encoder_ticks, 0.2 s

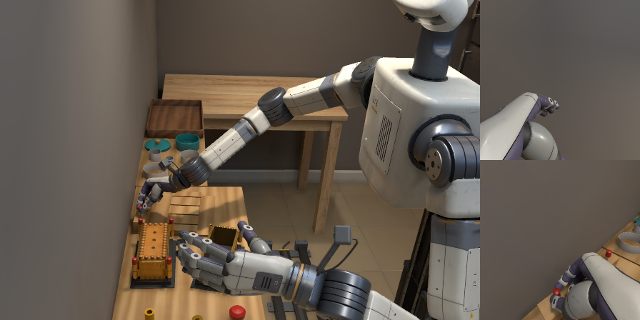R joints 51 43 -83 67 6 -40 146, 694 -352 77, 54 32 -78, 50 -87 0, 0, tips 15 37 124, 16 59 125, 6 44 72, -10 40 64, -21 40 58. L joints -1 24 28 123 80 -43 45, 518 317 474, 52 -85 3, -84 -52 -19, 96, tips 15 12 123, 21 -106 124, 4 -106 125, -13 -107 122, -28 -104 102. Torso joints 900. Base. Camera 575 958 953, -12 -87 -47, -99 11 6
2623,2533,1098,2809,2117,1591,3704,0,15,37,124,16,59,125,6,44,72,-10,40,64,-21,40,58,2034,2320,2371,3443,2964,1554,2556,96,15,12,123,21,-106,124,4,-106,125,-13,-107,122,-28,-104,102,900,0,0,2048

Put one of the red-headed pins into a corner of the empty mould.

2633,2549,1101,2839,2134,1574,3688,0,18,64,112,21,33,113,6,44,69,-10,40,61,-20,39,56,2033,2320,2372,3443,2964,1554,2556,96,15,12,123,21,-106,124,4,-106,125,-13,-107,122,-28,-104,102,900,0,0,2048
